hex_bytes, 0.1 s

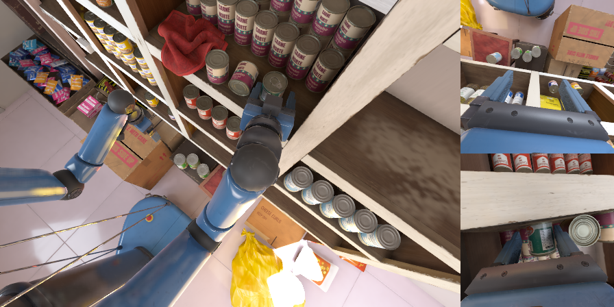R 105 421 271, 28 42 86, -95 0 31, 66. L -324 803 344, 0 100 0, -79 0 62, 94. Camera 1698, 1 95 30, 100 -1 0

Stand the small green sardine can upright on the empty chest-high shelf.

8057FC8028008008008AE800800800800800800000
